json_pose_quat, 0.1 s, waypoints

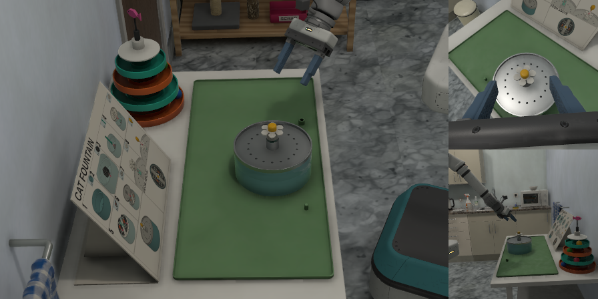R 428 443 257, 24 69 -68, 94 -33 -1, 70. Camera -81 1809 1241, 35 -69 -64, -91 -42 -5
{"arm": {"position": [0.428, 0.443, 0.257], "rotation": [0.233, -0.748, -0.530, -0.323], "gripper": 0.070}}

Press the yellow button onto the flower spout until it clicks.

{"done": true}
